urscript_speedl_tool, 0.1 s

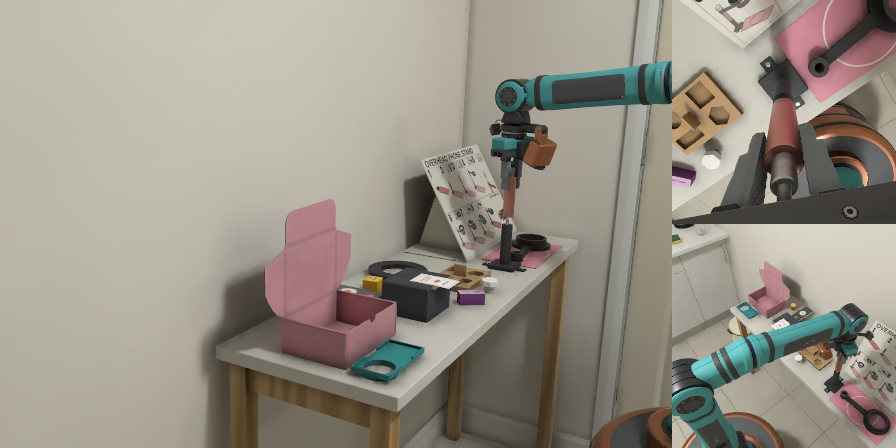R 452 335 1832, 0 100 0, 82 0 57, 27. Camera 558, 0 24 97, 100 -2 0

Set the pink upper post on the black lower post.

speedl(in_tool([-0.001, -0.001, 0.036, 0.00, 0.00, 0.00]), a=5)
rq_move(215)
